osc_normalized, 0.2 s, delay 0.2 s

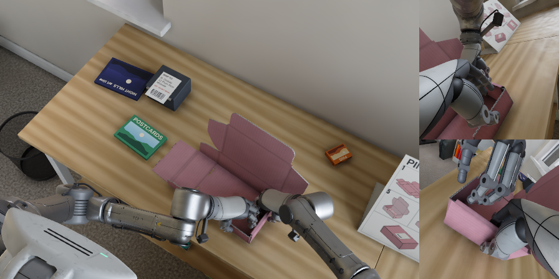R 570 -170 33, 0 0 -100, 9 100 0, 13, tips 16 36 134, 25 65 135, 6 65 136, -11 66 131. L 483 -123 85, 5 -23 -97, -75 63 -18, 45, tips 14 -20 134, 25 -79 136, 6 -81 136, -12 -82 131. Base. Camera 57 -236 1323, 44 24 -87, 52 -86 3

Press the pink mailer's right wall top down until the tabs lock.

[-0.004, 0.001, 0.003, 0.000, 0.000, 0.000, 0.76, 0.000, 0.000, 0.000, 0.000, 0.000, 0.000, 0.003, 0.007, -0.005, 0.000, 0.000, 0.000, -0.002, 0.005, -0.049, 0.000, 0.000, 0.000, 0.13, 0.000, 0.000, 0.000, 0.000, 0.000, 0.000, 0.000, 0.000, 0.000, 0.000, 0.000, 0.000, 0.000, 0.000, 0.000]
